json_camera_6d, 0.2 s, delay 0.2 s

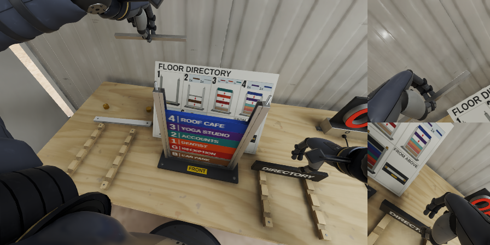R 355 123 470, 0 65 76, 21 -75 63, 24, tips 15 27 124, 24 66 125, 6 67 125, -10 40 66, -21 39 60. L -101 -260 452, 9 27 96, -18 95 -25, 6, tips 15 -34 124, 23 -56 125, 5 -55 125, -9 -35 64, -21 -40 52. Base. Head 23 50. Camera 543, 0 -65 -76
{"right": {"position": [0.355, 0.123, 0.470], "rotation": [-0.978, -0.159, 0.134, 0.208, -0.747, 0.631], "gripper": 0.024, "thumb": [0.015, 0.027, 0.124], "index": [0.024, 0.066, 0.125], "middle": [0.006, 0.067, 0.125], "ring": [-0.010, 0.040, 0.066], "little": [-0.021, 0.039, 0.060]}, "left": {"position": [-0.101, -0.260, 0.452], "rotation": [0.980, 0.146, -0.136, -0.177, 0.951, -0.253], "gripper": 0.006, "thumb": [0.015, -0.034, 0.124], "index": [0.023, -0.056, 0.125], "middle": [0.005, -0.055, 0.125], "ring": [-0.009, -0.035, 0.064], "little": [-0.021, -0.040, 0.052]}, "base": [0.000, 0.000, 0.000], "head": [0.402, 0.868]}

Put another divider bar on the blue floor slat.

{"right": {"position": [0.355, 0.123, 0.470], "rotation": [-0.978, -0.159, 0.134, 0.208, -0.747, 0.631], "gripper": 0.024, "thumb": [0.015, 0.027, 0.124], "index": [0.024, 0.066, 0.125], "middle": [0.006, 0.067, 0.125], "ring": [-0.010, 0.040, 0.066], "little": [-0.021, 0.039, 0.060]}, "left": {"position": [-0.039, -0.222, 0.378], "rotation": [0.971, 0.129, -0.200, -0.185, 0.938, -0.294], "gripper": 0.000, "thumb": [0.018, -0.057, 0.115], "index": [0.021, -0.044, 0.120], "middle": [0.005, -0.045, 0.120], "ring": [-0.009, -0.035, 0.064], "little": [-0.021, -0.040, 0.052]}, "base": [0.000, 0.000, 0.000], "head": [0.401, 0.868]}
